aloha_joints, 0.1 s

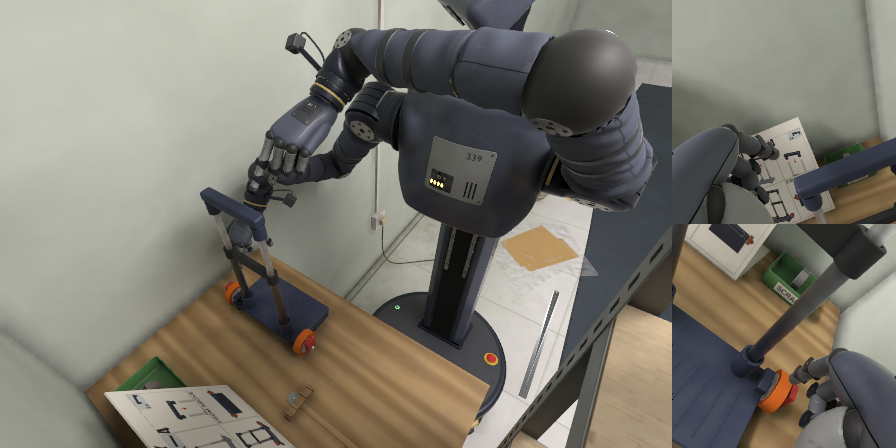R joints -24 33 33 131 46 -80 0, 361 -408 852, -1 0 -100, 100 1 -1, 72, tips 15 -12 123, 15 105 124, 6 44 74, -10 40 66, -22 39 60. L joints 132 -10 -86 98 80 -84 120, 380 -218 1201, 19 -30 -93, -98 -6 -18, 72, tips 15 12 123, 15 -106 124, 6 -44 74, -10 -40 66, -21 -40 59. Torso joints 677. Base. Camera 715 182 1545, -56 -47 -68, -60 80 -6
[2.312, -0.169, -1.508, 1.704, 1.405, -1.473, 2.100, 0.75, 0.015, 0.012, 0.123, 0.015, -0.106, 0.124, 0.006, -0.044, 0.074, -0.010, -0.040, 0.066, -0.021, -0.040, 0.059, -0.424, 0.575, 0.575, 2.285, 0.797, -1.390, 0.002, 0.75, 0.015, -0.012, 0.123, 0.015, 0.105, 0.124, 0.006, 0.044, 0.074, -0.010, 0.040, 0.066, -0.022, 0.039, 0.060, 0.677, 0.000, 0.000, 0.000]

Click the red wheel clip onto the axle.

[2.312, -0.169, -1.508, 1.704, 1.405, -1.473, 2.100, 0.74, 0.015, 0.012, 0.123, 0.016, -0.106, 0.124, 0.006, -0.044, 0.074, -0.010, -0.040, 0.066, -0.021, -0.040, 0.059, -0.422, 0.578, 0.574, 2.283, 0.799, -1.392, 0.003, 0.75, 0.015, -0.012, 0.123, 0.015, 0.105, 0.123, 0.006, 0.044, 0.073, -0.010, 0.040, 0.065, -0.021, 0.039, 0.059, 0.677, 0.000, 0.000, 0.000]
